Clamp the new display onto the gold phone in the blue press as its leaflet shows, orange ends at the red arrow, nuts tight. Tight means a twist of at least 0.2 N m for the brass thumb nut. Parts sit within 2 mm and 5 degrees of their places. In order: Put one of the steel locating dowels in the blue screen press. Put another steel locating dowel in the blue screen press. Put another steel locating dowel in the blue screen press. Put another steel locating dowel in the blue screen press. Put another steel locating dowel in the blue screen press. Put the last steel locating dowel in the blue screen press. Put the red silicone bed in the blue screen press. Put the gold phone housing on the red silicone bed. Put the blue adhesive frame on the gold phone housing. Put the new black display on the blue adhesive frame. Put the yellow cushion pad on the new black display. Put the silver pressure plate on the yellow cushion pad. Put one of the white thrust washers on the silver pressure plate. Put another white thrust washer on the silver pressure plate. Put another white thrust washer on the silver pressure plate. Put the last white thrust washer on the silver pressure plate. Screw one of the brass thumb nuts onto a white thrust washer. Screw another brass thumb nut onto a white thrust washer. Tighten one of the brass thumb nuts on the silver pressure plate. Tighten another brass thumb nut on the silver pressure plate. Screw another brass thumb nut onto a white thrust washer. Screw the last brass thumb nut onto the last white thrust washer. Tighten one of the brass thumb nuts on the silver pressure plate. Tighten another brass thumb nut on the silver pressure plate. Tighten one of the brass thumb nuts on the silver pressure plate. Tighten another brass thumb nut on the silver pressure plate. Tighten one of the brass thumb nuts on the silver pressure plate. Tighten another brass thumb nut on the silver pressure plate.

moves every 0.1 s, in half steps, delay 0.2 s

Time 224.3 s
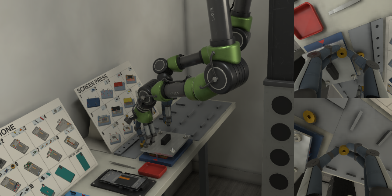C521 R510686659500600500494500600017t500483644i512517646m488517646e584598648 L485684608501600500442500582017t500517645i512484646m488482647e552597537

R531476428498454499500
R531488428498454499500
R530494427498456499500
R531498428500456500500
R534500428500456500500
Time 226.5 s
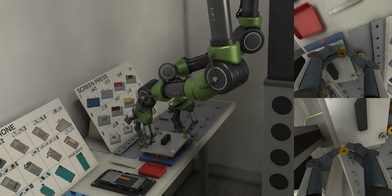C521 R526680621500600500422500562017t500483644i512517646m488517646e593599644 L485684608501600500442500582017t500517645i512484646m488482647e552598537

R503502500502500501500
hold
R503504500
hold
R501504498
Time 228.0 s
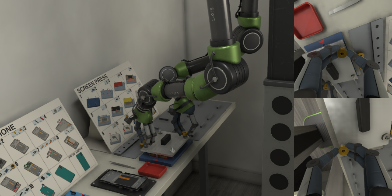C521 R526683621500600500422500562018t500482645i512517646m488516646e592599644 L485684608501600500442500582017t500517645i512484646m488482647e552598537

Rt500506498i500495498
Rt500507497m500495498
Ri500494498m500494498
Rt500507498
Rt500509497i500493498m500493498 Lt500489496i500508497m500509497
R500500500t500516493i500487495m500487495 L504500498t500483493i500513495m500514495
R499500502500506500500t500521490i500484493m500484493 L507500498500506503500t500479491i500516494m500517494
R499500502500532500500 L507500498499532502500
R499500502500558500500i500485494m500484494 L507500498500558500500
R499498502500582500500 L505500496498582499500t500480491i500513495m500515494
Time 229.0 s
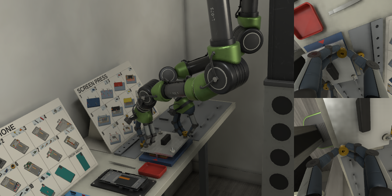C521 R526684621500600500422500563015t500483644i512515646m488515645e592599644 L485684608500600500443500582015t500517645i512485646m488483646e552597536

R500498503500602503500 L505500496500602500500
R502498501500620503500 L504500498500620500500t500480491m500514495
R502500501499632502500 L504500498501632498500
R502500501499636502500 L504500498501638498500
R502500501499638502500 L502500497501638498500
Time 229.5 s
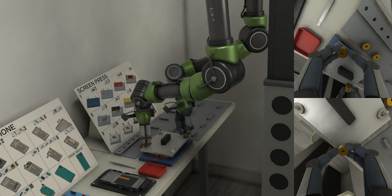C521 R525684621500600501471499596015t500482644i512514645m488514645e601599645 L485684608499600499499501600015t500517645i512486646m488484646e550598541

R502500501499636502500 L502500497500636497500
R503500502499622502500 L501500496500620497500t500481492i500511496m500513495
R504500501500604503500 L501500496500604497500
R503500500500590503500t500518493i500489496m500487495 L501500496498590499500t500483493i500510496m500511496
R503500500500562503500t500508497i500495498m500495498 L500500497498564499500t500493498i500504499m500505499
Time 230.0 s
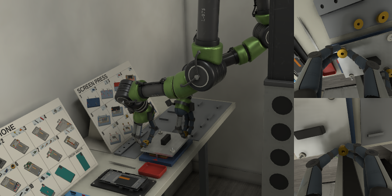C521 R525684621501600500570499572015t500482644i512514645m488514645e616596648 L485684608499600500587501550015t500517645i512486646m488484646e535599552

Rt500499500i500501500m500501500 Lt500501500i500499500m500499500
R503500500499490502500t500498500i500502500m500502500 L500500497498490499500t500502500i500498500m500498500
R503500500500454500500t500497500i500503500m500503500 L500500497500454500500t500502500i500497500m500497500
R503500500500430500500i500503500 L501500496500430500500t500503500i500496500m500496500
R501500498500410500500t500499500m500502500 L502500497500410500500t500504500i500493500m500496500
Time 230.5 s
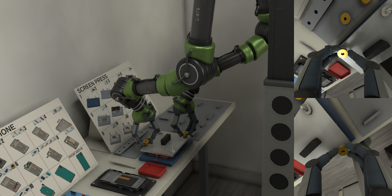C521 R525684621500600500587500550020t500479645i512516646m488517645e618596650 L485684608500600500597500523020t500520645i512484646m488482646e533598554

R500498497500390500500 L501498498500390500500t500504500
R500498497499374502500 L503498500502374501500t500501500m500498500
R497498498497366500500 L503498500502368501500
R498498499497364500500 L503500500502364501500
R498498499498364499500i500502500m500502500 L503500500502364501500
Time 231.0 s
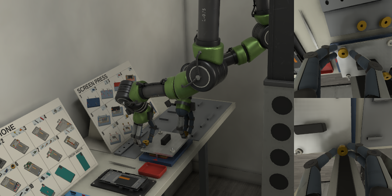C521 R526684622500600501539499592024t500477645i512519646m488519645e612597646 L485684608500600499563501578030t500525645i512478646m488478646e541599548

R500498500501372498500i500503500m500503500 L503498500503374502500
R500498500501388498500t500499501i500503501m500503501 L503496500502390504500
R502498501501402498500 L503496500502404504500
R502498501501426498500t500504501i500497501m500497501 L502498501503426502500t500495500i500507500m500505500
Rt500505500i500495500 L500498503i500510500
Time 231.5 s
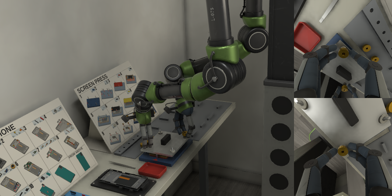C521 R525684621499600500441499581027t500477645i512522646m488522646e595599644 L485684607501600499466502594030t500524645i512477646m488477647e552598538

R503500500501498498500t500506500i500495500m500495500 L502498501502498501500t500495500i500504500m500505500
R500500500501540498500t500500499i500495500m500495500 L503500500499540502500t500501500i500504500m500505500
R500500500500568500500t500502499i500499500m500498500 L503500500499568502500i500503500m500505500
R500500500500592500500t500508497i500496498m500496498 L503500500500592500500t500490497i500506498m500505498
R503500500500612500500t500517494i500491496m500491496 L502498501500612500500t500480492i500511495m500510495
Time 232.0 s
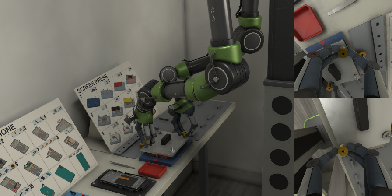C521 R525684621500600500432500573020t500479646i512516647m488517647e595599644 L485684608500600499455501590020t500522646i512484646m488484647e552598537

R502498501500626500500t500523490i500486494m500486494 L500496503501626498500t500475489i500516493m500514494
R502498501499634502500t500524489i500485494m500485494 L502496501501634498500
R502498501500636503500 L502496501501636498500m500514494
R503498502500636503500 L503496500501638498500i500516493
R503498502500628503500 L503496500501628498500
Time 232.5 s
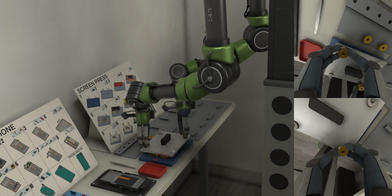C521 R525684621501600501501499600015t500482645i512514645m488515645e606598645 L485684608499600499529501596015t500519645i512486646m488486645e546599544

R504498501499610504500 L503496500500612497500
R504498501499596504500 L501496498498596499500
R503496500499576504500t500514495i500492497m500491497 L501496498498576499500t500486495i500510497m500509497
R503496500500548503500t500502499i500498499m500498499 L501496498498546499500t500498499i500502499m500502499
R503498500500510503500t500499500i500501500m500501500 L501496498498510499500t500501500i500499500m500499500
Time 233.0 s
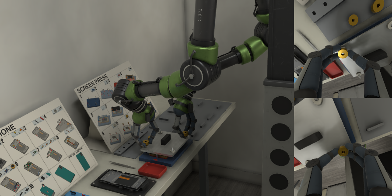C521 R525684621501600500579499561015t500482645i512514645m488515646e617596649 L485684608499600500593501536015t500518645i512486646m488486645e534598553

R503498500502470501500t500498500i500502500m500502500 L501496498500470500500t500502500i500498500m500498500
R503500500502438501500t500497500i500503500m500503500 L501498498500438500500t500503500i500497500m500497500
R501500498500416500500i500503500m500503500 L501498498500416500500t500503500m500497500
R501500498500396500500 L501500498500396500500
R500498497500378500500t500500499 L503500500502380501500t500501500i500496500m500496500
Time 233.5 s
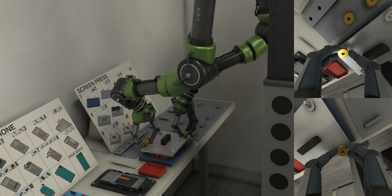C521 R525684622500600501578499563023t500477645i512517646m488518646e617596648 L485684608500600500592500539022t500522645i512483646m488483646e535599552

R497496498499368502500t500500499 L503500500502370501500i500496500
R500498497498364499500 L503498500502364501500i500496500m500497500
R501498498498364499500i500502500m500501500 L501498498502364501500
R501498498500368497500t500500501i500503500m500502500 L504498498502368501500
R500498500500382497500i500503500m500503500 L503498500503382502500
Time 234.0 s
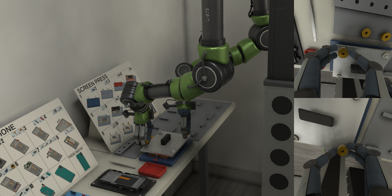C521 R525684621499600501497499600025t500477644i512519646m488520646e604598645 L485684608500600498525501597028t500524645i512478646m488478646e547598543

R500498500501398498500t500499501i500503501 L503498500502398504500
R500498500501414498500t500503501i500497501m500496501 L502496501502416504500t500496500i500504500m500504500
R502498501501444498500t500504500m500496500 L502496504502446504500t500491500m500509500
R502500501501480498500t500505500i500495500m500496500 L502498504503480502500t500501500i500504500m500504500
R502500501501524498500t500506500i500495500m500495500 L503500500502524501500i500504500m500504500
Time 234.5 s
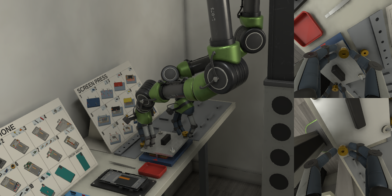C521 R525684621499600500427499568025t500478646i512520647m488520647e593599644 L485684607501600499449501586026t500522645i512479646m488480646e552597537

R501500498500558500500t500501500i500495500 L502500497500558500500i500504500m500499500
R500498500500584500500t500502499i500499500m500501500 L501498498500582500500i500504500
R500500500500604500500t500510496i500495498m500495498 L500498503500604500500t500494499i500502499m500503499
R502500501500620500500t500518493i500490496m500489496 L499498504500620500500t500485495i500508496m500511496
R502500501500630500500t500520491i500487494m500486494 L500498503502632501500t500477491i500514494m500517494
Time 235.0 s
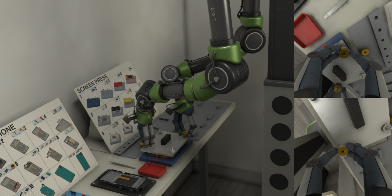C521 R525684621500600500443500582020t500479646i512515647m488517647e596599644 L486684607500600499468501595024t500524645i512484646m488483646e552598538

R503498502500636503500t500520491 L502498501501636498500t500478490i500514494m500515494
R503498502500638503500t500520491i500488495m500486494 L500496500501638498500t500479491
R504498501500634503500t500521491i500487495m500485494 L500496500500634497500
R504498501500618503500t500522491 L500496500498618499500i500514495m500515494
R504498501499602504500 L500496500498602499500
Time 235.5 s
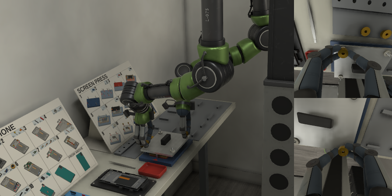C521 R525684621501600501533499594015t500482645i512513646m488515646e611597646 L485684608499600500558501581016t500519644i512487645m488487645e542599547

R503498500499586504500t500517493i500489496m500488495 L500496500498588499500t500484494i500511496m500512496
R504498498499558504500t500507498i500496499m500495499 L501496498498560499500t500494498i500504498m500505498
R504498498500528503500t500499500i500501500m500501500 L501496498498528499500t500501500i500499500m500499500
R504498498502486501500t500498500i500502500m500502500 L501498498500484500500t500502500i500498500m500498500
R503500500500450500500t500497500i500503500m500503500 L500498500500450500500t500503500i500498500m500498500
